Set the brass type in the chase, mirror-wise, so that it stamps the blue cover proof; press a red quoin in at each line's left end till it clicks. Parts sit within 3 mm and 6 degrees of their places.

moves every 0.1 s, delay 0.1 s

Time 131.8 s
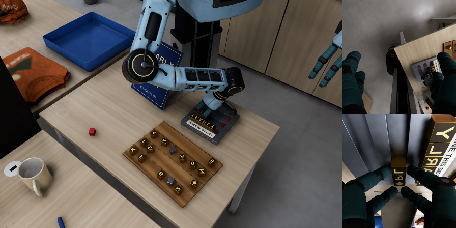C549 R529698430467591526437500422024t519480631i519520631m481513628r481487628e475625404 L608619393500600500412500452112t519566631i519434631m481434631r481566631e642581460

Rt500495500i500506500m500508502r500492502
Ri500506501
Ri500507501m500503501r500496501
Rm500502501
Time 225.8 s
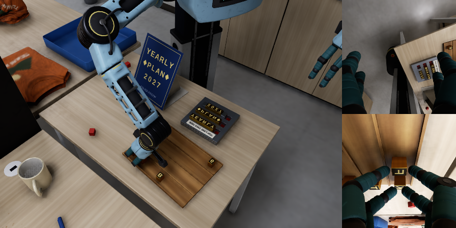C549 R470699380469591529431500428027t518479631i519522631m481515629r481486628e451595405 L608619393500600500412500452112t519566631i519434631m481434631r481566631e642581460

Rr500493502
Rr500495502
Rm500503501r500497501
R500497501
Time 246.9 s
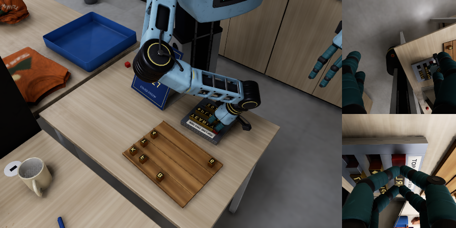C549 R537695410467591527437500422000t518495631i519508631m481506631r481494631e486612394 L608619393500600500412500452112t519566631i519434631m481434631r481566631e642581460

R500507501m500495498
R500506501t500505498i500493497m500491496r500509496
Rt500510495i500484492m500483491r500517491
R499505501500500501500t500514492i500478488m500477486r500523486
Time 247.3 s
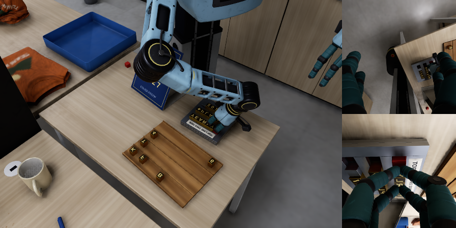C549 R537696410468591526437500422000t518496630i519508630m481506631r481494631e486612394 L608619393500600500412500452112t519566631i519434631m481434631r481566631e642581460

R500500500500500500500
Rt501514493m500477487r500523487
hold
hold
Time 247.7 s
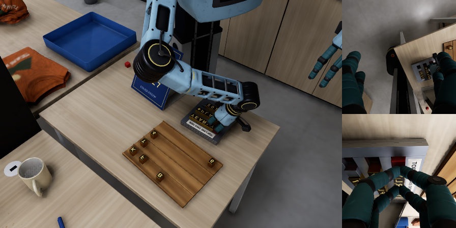C549 R537696410468591526437500423000t518497630i519507630m481505631r481495631e486612394 L608619393500600500412500452112t519566631i519434631m481434631r481566631e642581460

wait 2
R500496502500499501500
R500492502
R500492502t500513493
hold
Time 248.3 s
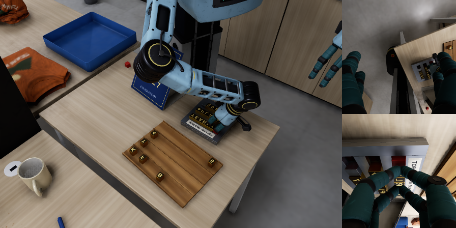C549 R537694410467591526437499422000t519497630i519508630m481505631r481495631e486612394 L608619393500600500412500452112t519566631i519434631m481434631r481566631e642581460

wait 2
R499499501
hold
R500496501t500510494i500482491m500481489r500518489
R500490501t500498498i500495496m500496495r500504495
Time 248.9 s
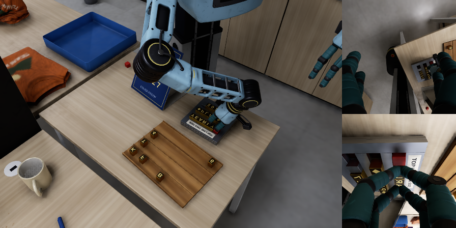C549 R537693410467591526437499422000t519497630i519507630m481505631r481495631e486611394 L608619393500600500412500452112t519566631i519434631m481434631r481566631e642581460

R500484501t500484500i500511500m500512499r500487499
R500481501t500482501i500517501m500519500r500481500
R500483501t500483502i500516502
Rt500491501m500511501r500489501
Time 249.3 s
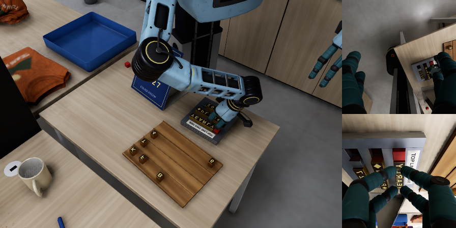C549 R537689410467591526437499422018t518482630i519517630m481516630r481483630e484609393 L608619393500600500412500452112t519566631i519434631m481434631r481566631e642581460

Rr500496501
R500498501i500501500m500501500
Rt500501500
Rt500501500r500501500
Rm500499500 B500500499
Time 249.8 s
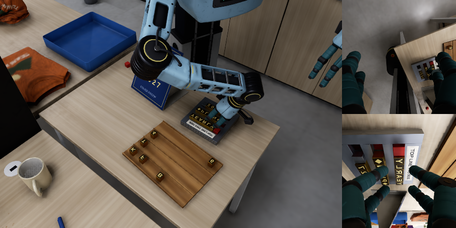C549 R537687410467591526437499422029t518477631i519523631m481523631r481476631e484609393 L608619393500600500412500452112t519566631i519434631m481434631r481566631e642581460

Rt500501500i500499500 B500504492
Rr500501500 B500510480
B500518465
B500525452
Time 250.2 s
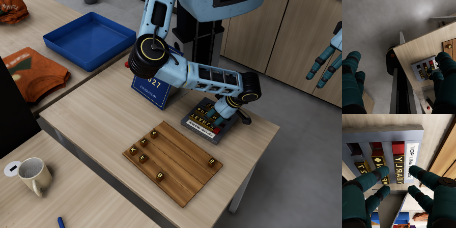C549 R535687412468591528433500426028t518478631i519522631m481522631r481477631e482609398 L605619391500600500410500457112t519566631i519434631m481434631r481566631e643581456

B501530442
B502534434
B502537428
B502538425
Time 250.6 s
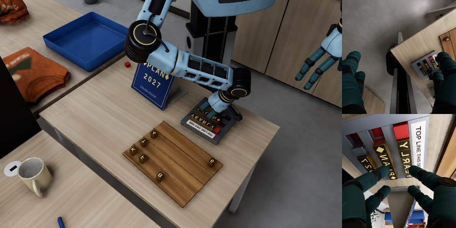C549 R532687420474591533420499440028t518478631i519522631m481522631r481478631e477609417 L596619386500600500403500475112t519566631i519434631m481434631r481566631e645581443

B502537427
B501534432
B501531439
B501526449
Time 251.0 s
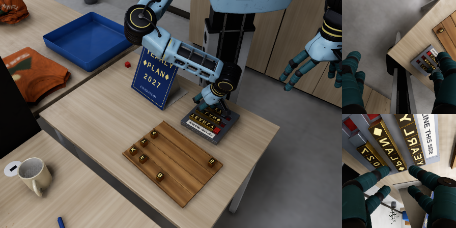C549 R529687429481591538410499457028t518478631i519522631m481522631r481478631e474609437 L586619383500600500400500496112t519566631i519434631m481434631r481566631e645581428

B501520461
B500512475
B499506488
B498504490
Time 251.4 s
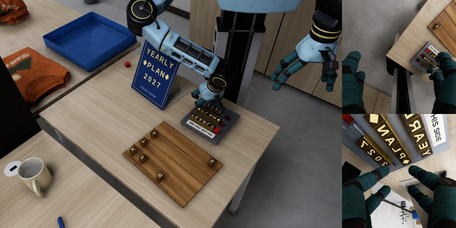C549 R529687433485591539406499465028t518478631i519522631m481522631r481478631e475609446 L581619382500600500400500504112t519566631i519434631m481434631r481566631e644581422

B495508480
B491515465
B487522452
B485528441
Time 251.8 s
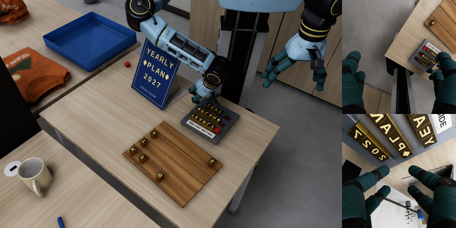C549 R527687441489591541403500474028t518478631i519522631m481522631r481478631e475609459 L574619385500600500401500513112t519566631i519434631m481434631r481566631e642581420

B484532433
B483533427
B482534425
B483533427
